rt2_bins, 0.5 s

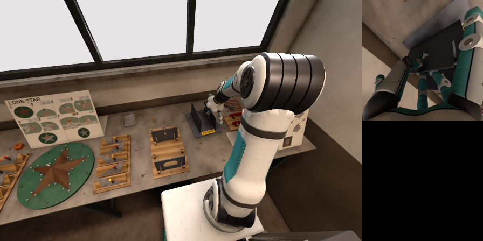R 577 -156 125, 39 2 -92, -6 100 0, 0, tips 0 -7 145, 106 -34 135, 6 6 147, -5 7 147, -104 -34 137. Base. Camera 18 167 750, 63 -15 -76, -23 -97 0

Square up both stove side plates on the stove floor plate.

0 129 121 130 128 128 128 231 128 127 128 120 130 132 128 128 128 128 127 128 129 129 130 128 128 128
